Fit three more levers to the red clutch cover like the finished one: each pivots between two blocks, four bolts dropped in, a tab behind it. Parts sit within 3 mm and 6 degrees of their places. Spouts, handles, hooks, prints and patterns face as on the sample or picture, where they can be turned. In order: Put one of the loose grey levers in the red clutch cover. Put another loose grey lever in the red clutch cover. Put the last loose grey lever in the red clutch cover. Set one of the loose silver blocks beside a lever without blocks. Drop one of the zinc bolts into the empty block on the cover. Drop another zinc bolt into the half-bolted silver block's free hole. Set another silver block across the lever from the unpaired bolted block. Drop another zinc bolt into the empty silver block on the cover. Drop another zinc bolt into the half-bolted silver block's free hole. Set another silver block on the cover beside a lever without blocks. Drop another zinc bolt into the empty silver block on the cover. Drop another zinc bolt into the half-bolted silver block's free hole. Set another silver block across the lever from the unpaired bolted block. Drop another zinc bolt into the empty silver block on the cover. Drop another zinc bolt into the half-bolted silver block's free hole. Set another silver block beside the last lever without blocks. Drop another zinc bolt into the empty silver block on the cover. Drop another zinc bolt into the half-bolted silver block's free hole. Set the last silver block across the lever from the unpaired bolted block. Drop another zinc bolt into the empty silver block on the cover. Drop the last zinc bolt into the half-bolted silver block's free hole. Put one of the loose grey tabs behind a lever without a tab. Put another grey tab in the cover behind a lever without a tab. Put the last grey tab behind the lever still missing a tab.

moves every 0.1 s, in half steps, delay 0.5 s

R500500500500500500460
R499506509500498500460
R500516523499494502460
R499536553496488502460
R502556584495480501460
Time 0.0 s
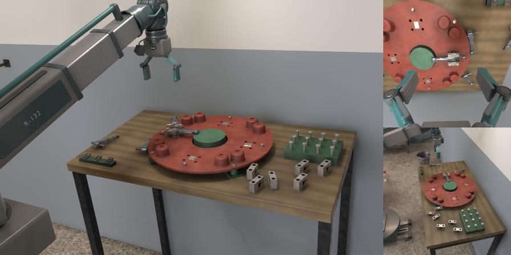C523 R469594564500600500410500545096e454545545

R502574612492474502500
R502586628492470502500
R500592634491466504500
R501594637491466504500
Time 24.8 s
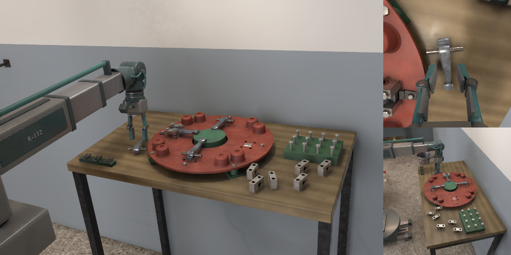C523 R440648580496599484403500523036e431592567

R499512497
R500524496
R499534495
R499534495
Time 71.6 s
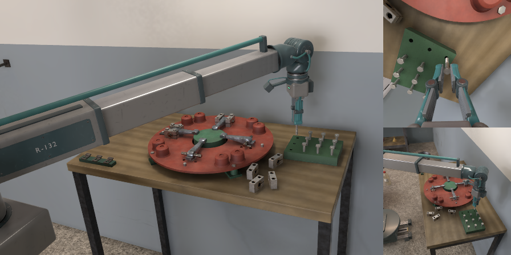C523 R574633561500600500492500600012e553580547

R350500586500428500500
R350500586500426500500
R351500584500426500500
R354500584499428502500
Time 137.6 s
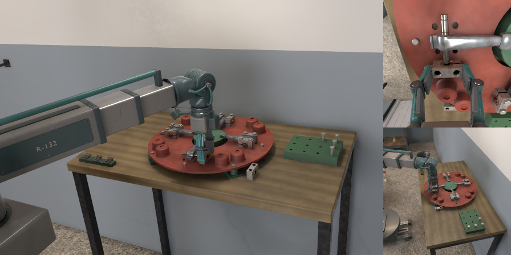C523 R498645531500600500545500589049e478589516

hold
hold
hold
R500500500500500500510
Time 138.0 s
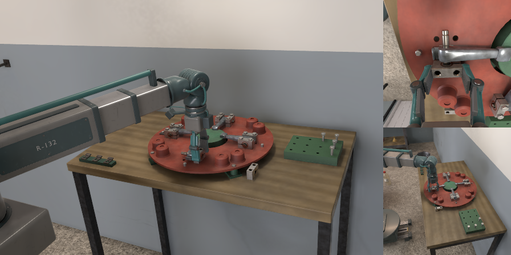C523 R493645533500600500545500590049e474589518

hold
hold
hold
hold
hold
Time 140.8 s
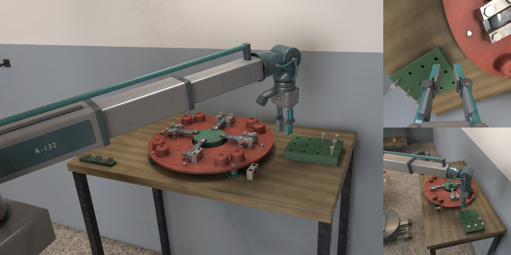C523 R565637546500600500438500578023e543581534

R512512503
R504506500
hold
hold
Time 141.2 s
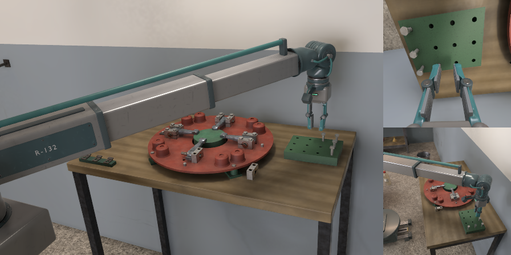C523 R589637550499600500414499551023e567582539

hold
R500508500
R500514500
R500520500
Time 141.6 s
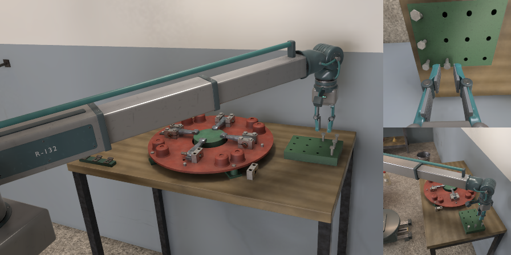C523 R593640551500600500411500545023e571584540

R500522500
R500518500
hold
hold
hold
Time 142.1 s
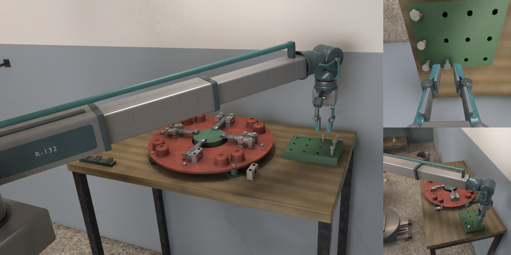C523 R593641551500600500411500545023e571585539

R500500500500500500477
hold
hold
hold
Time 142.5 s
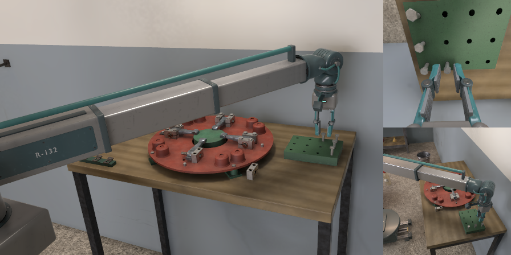C523 R593644551500600500411500545023e571587539

hold
hold
hold
hold
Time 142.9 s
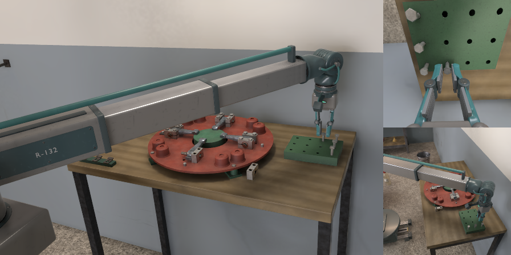C523 R593644551500600500411500545013e571588539

R500480500
R497458501
R491426499
R479408497
R446412494
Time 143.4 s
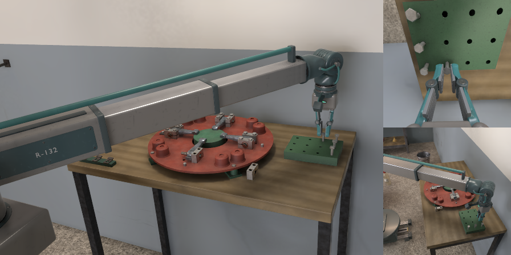C523 R593644551500600500411500545012e571588539

R409430489
R373460484
R347478480
R335492478
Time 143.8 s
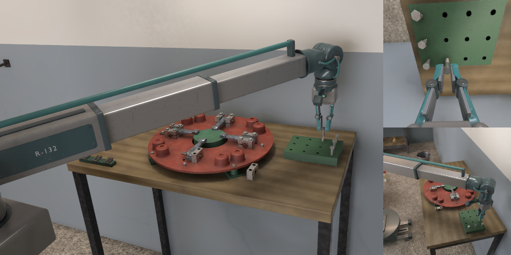C523 R593637551500600500411500545012e571583539

R330498477
R328500478
R328500478
R329500476
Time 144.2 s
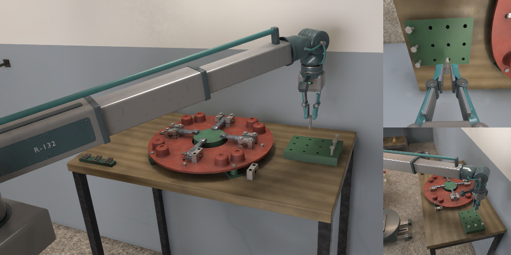C523 R579627549500600501411500545012e560573538

R328500478499500502500
R328500478
R328500478
R329500476
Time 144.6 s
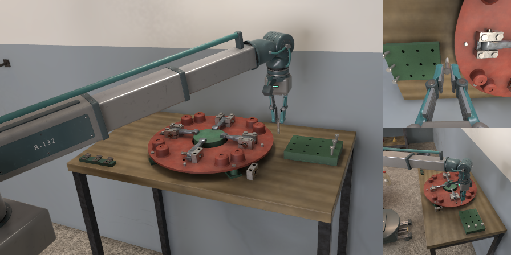C523 R553626546500600500411500545012e535572534

R333500477
R347500480
R371502483
R412510488
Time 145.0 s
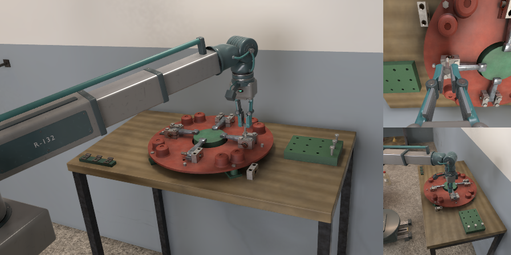C523 R527626543500600500411500545012e509573529

R450516494
R479516497
hold
hold
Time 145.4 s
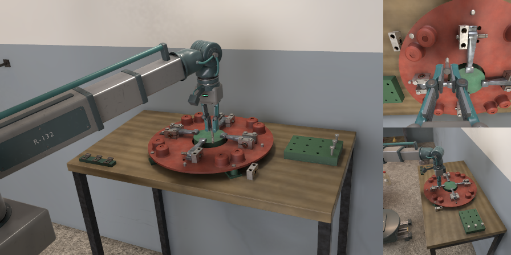C523 R502626539500600500411500545012e485573525

hold
R500500500
hold
hold
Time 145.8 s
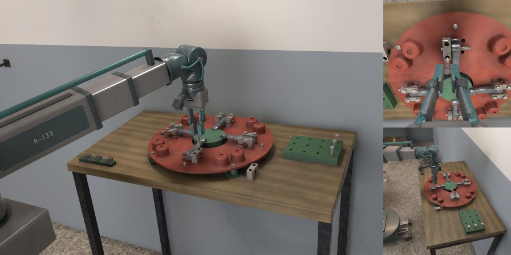C523 R493628538500600500411500545012e474575523

R500504500501500498500
R500510500502500497500
R500516500
R500522500
R500530500
R500536500
R500540500
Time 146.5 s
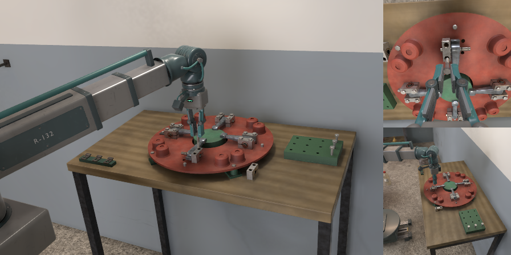C523 R493629538500600500411500545012e474575522

R500542500
R498538499
R500528500
R500516500
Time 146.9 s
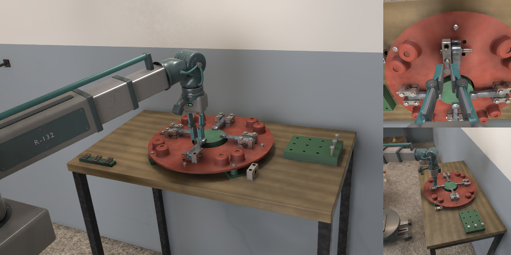C523 R493632538501600501411501545012e473578522

hold
hold
hold
hold
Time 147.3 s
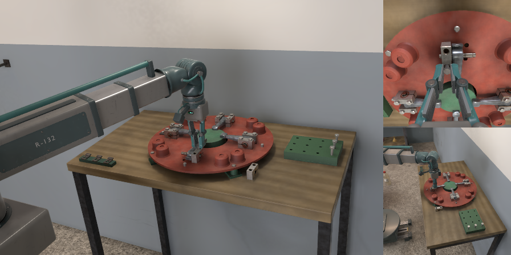C523 R493639538501600501411501545012e473583522

R500500500500500500510
hold
hold
hold
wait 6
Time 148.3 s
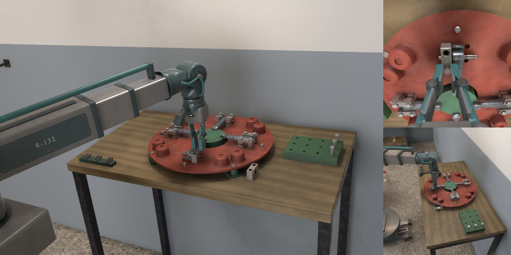C523 R493640538501600501411501545012e473585522

hold
hold
R503488499
R510476499
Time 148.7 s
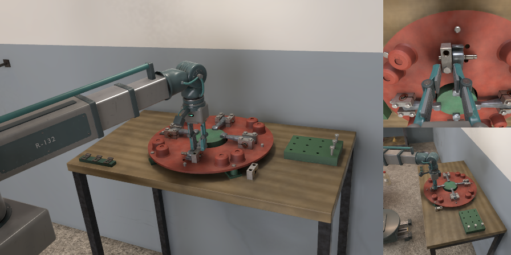C523 R493640538501600501411501545022e473585522

R539476500
R574484499
R618492500
R649498499
R670498498
R678500497
R680500496
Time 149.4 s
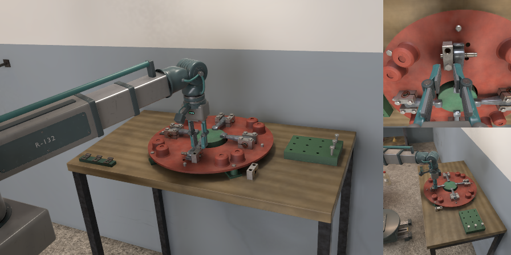C523 R494638538501600501411501545022e474583522

R680500496
R682500497498500499500
R682500497
R682500497
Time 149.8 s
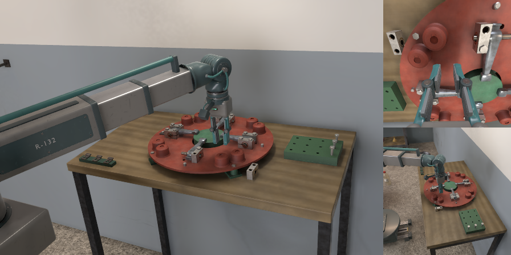C523 R514637538501600501411500545022e493582523

R680500496499500502500
R680500496
R678502497
R668502498
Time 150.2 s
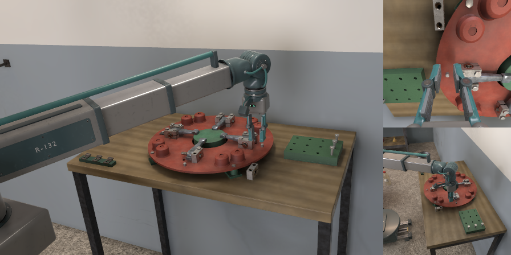C523 R542637537501600501411500545022e520581524

R650506497
R609514499
R568522498
R532520500
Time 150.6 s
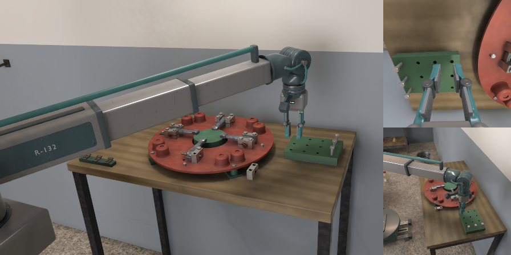C523 R570637537500600500411500545022e547581526

R512514500
hold
R500502500500498500500
hold
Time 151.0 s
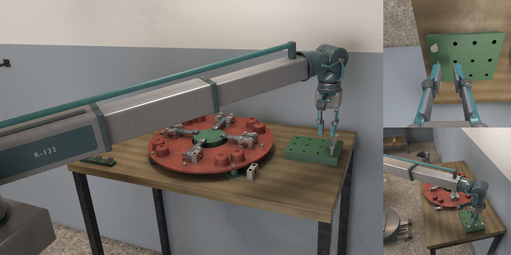C523 R594637537500600500411500545022e571582527

hold
hold
R500508500
R500514500
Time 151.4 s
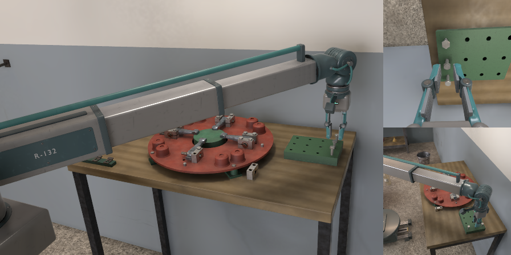C523 R598640537500600500411500545022e575584527

R500522500
R500522500
R500518500
hold
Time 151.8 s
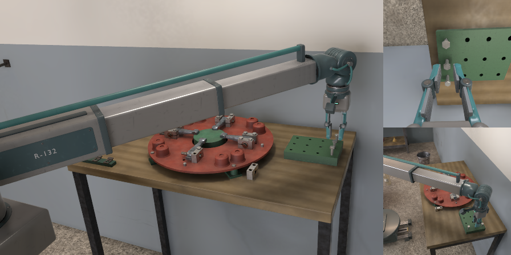C523 R598640537500600500410500544022e575584527

hold
hold
R500500500500500500478
hold
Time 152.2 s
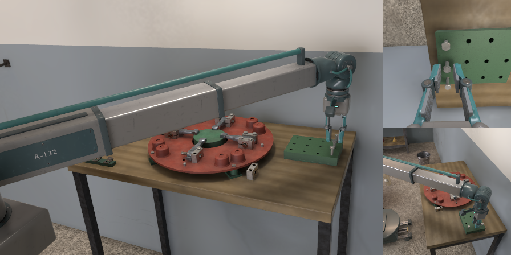C523 R598643537500600500410500544022e575586527

hold
hold
hold
hold
hold
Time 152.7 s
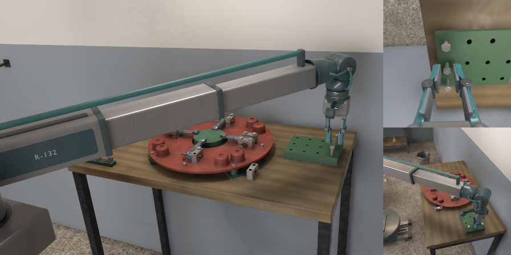C523 R598644537500600500410500544022e575588527

hold
R500478500
R497456501
R491422499
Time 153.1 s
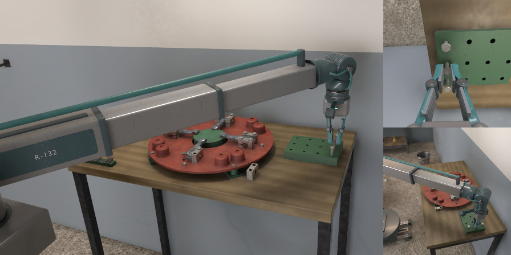C523 R598644537500600500410500544012e575588527

R475404499
R437412498
R395434494
R356464492
R335482489
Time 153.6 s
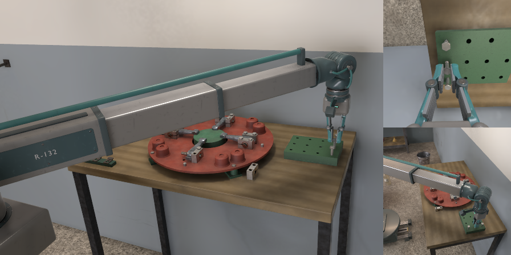C523 R598642537500600500410500544012e575586527

R323494489
R320498490
R319500492
R319500489
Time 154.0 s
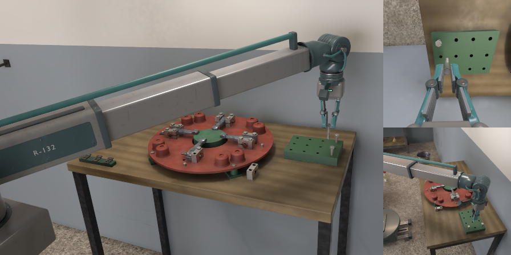C523 R590629537500600500410500544012e568574526

R318500491
R319500489
R319500489
R319500489
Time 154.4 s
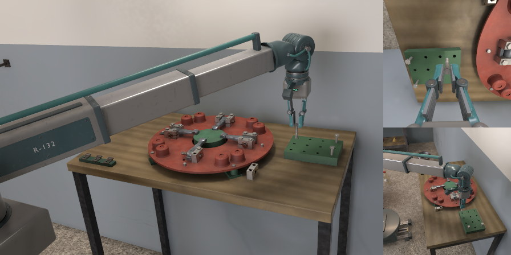C523 R564626535500600500410500544012e542572524

R318500491
R320500490
R337500490
R360502490
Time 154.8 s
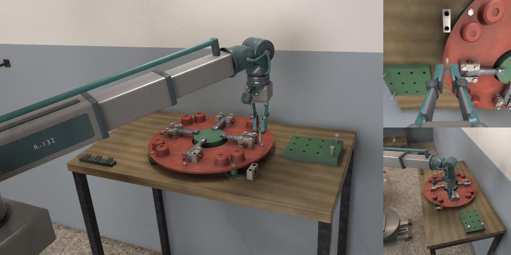C523 R537626534500600500410500544012e515573521

R402508494
R442516496
R475516499
hold
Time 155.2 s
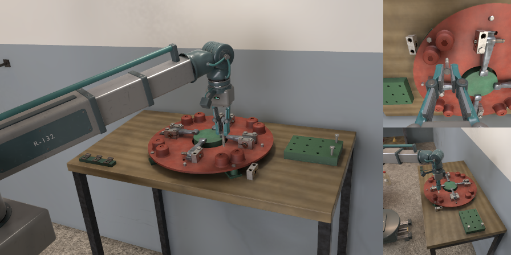C523 R509626532500600500410500544012e488573518

R497504501
hold
hold
R500506500
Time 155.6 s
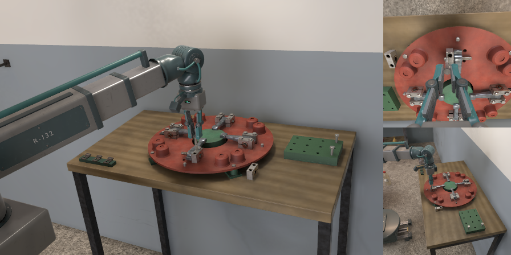C523 R491627531500600500410500544012e471574516

R500510500503500499500
R500518500
R500522500
R500530500
R500536500
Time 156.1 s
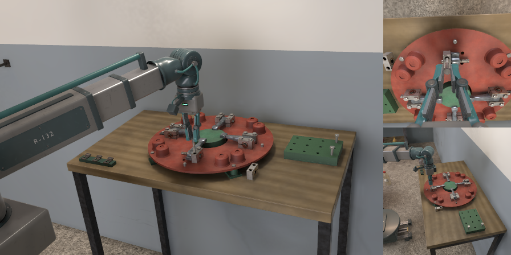C523 R490629531500600500410500544012e470575516

R500540500
R500542500
R500536500
R500528500
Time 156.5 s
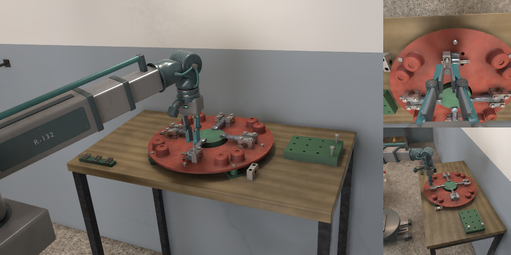C523 R490631531500600501410499544012e470577515

R500516500
hold
hold
hold
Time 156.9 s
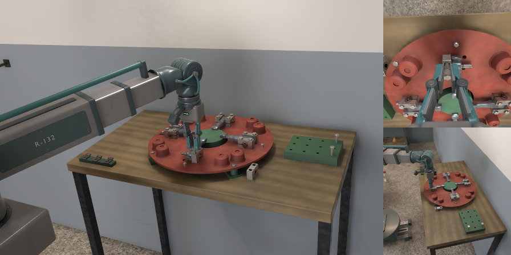C523 R490636531500600501410499544012e470582515

hold
R500500500500500500510
hold
hold
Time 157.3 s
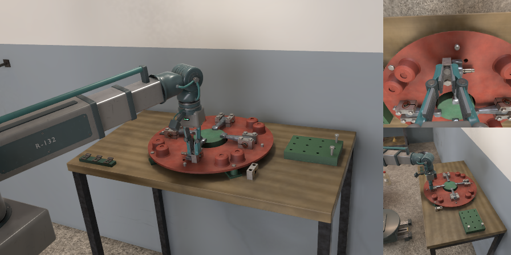C523 R490640531500600501410499544012e470585515

hold
hold
hold
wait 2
R501488498
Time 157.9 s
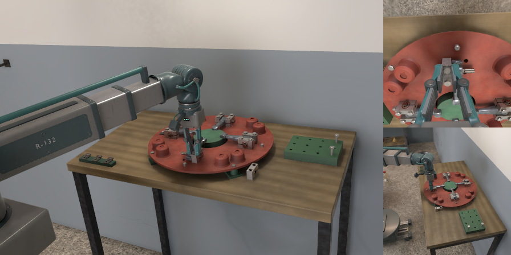C523 R490640531500600501410499544019e470585515

R506476497500500500509
R529476487
R556482472500502500500
R592492454
R620496441498504499500
R640500431
